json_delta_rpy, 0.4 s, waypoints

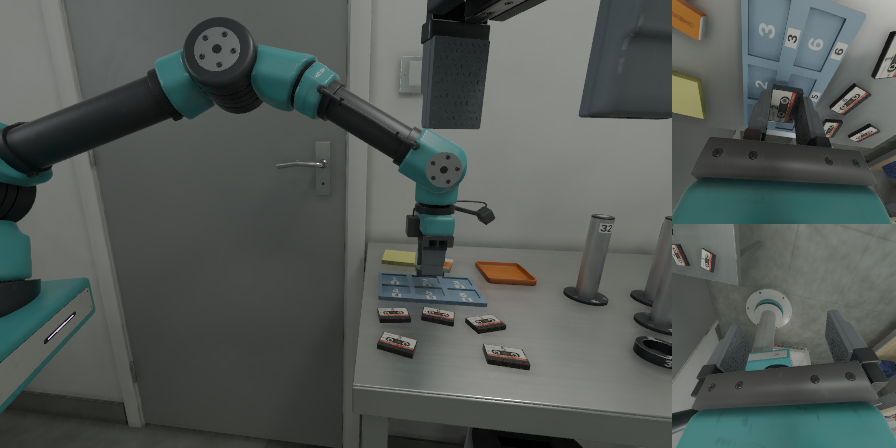R 602 -290 300, 0 0 -100, 0 -100 0, 94. L 790 69 54, 0 0 -100, -33 -94 0, 32. Camera 477 -425 280, 24 94 -26, 97 -25 0

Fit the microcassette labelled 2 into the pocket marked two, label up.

{"right": {"position": {"x": 0.1, "y": -0.1, "z": 0.0}}, "left": {"position": {"x": 11.3, "y": 28.1, "z": -16.0}, "rotation": {"roll": 0.0, "pitch": 0.0, "yaw": -2.5}, "grip": 0.30}}
